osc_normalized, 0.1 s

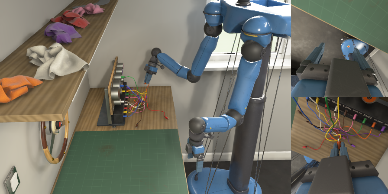R 447 -481 1035, 38 12 -92, 30 -95 0, 11. L 439 386 982, 0 0 -100, 0 -100 0, 94. Base. Camera 927 1392 1958, -21 -85 -48, -97 26 -3

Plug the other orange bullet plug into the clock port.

[0.134, -0.076, -0.031, -0.001, 0.002, -0.176, 1.00, 0.000, 0.000, 0.000, 0.000, 0.000, 0.000, -1.00, 0.000, 0.000, 0.000]
